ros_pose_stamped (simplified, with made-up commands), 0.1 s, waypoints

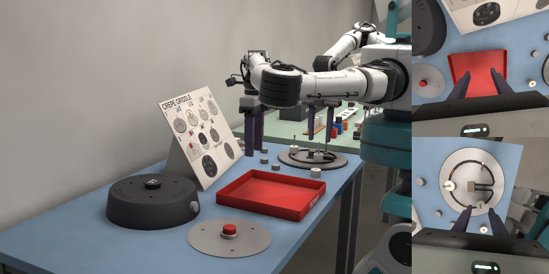R 338 -52 105, 0 0 -100, -99 -15 0, 50. L 360 323 139, 0 0 -100, 24 -97 0, 62. Base. Camera -369 1374 502, 64 -73 -25, -75 -66 0
right_pose: {position: {x: 0.3383, y: -0.0524, z: 0.1053}, orientation: {x: 0.758, y: -0.652, z: 0.000, w: 0.002}}
right_gripper: {position: 0.0497}
left_pose: {position: {x: 0.3599, y: 0.3233, z: 0.1386}, orientation: {x: -0.993, y: -0.121, z: 0.000, w: 0.000}}
left_gripper: {position: 0.0615}
base: {forward: 0.0000, left: 0.0000, turn_left: 0.000}

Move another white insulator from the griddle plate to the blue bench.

right_pose: {position: {x: 0.3388, y: -0.0531, z: 0.0662}, orientation: {x: 0.759, y: -0.651, z: 0.000, w: -0.002}}
left_pose: {position: {x: 0.3601, y: 0.3233, z: 0.1386}, orientation: {x: -0.993, y: -0.121, z: -0.002, w: 0.001}}
base: {forward: 0.0001, left: 0.0000, turn_left: 0.001}
